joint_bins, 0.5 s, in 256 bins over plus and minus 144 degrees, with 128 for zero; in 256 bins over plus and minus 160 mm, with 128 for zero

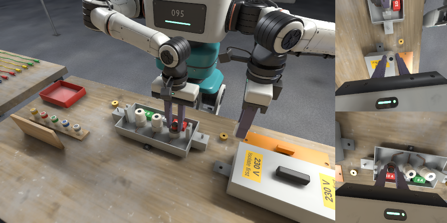R joints 99 -9 -100 74 -78 82 -102, 420 116 61, 0 1 -100, 4 -100 -1, 27. L joints 95 65 -80 111 -83 103 141, 412 317 134, 0 0 -100, -100 -9 0, 34. Torso joints 336. Base. Camera 807 294 521, -65 -34 -68, -45 89 -2

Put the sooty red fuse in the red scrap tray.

129 128 129 128 129 130 128 29 128 128 128 128 128 128 128 48 128 128 128 128
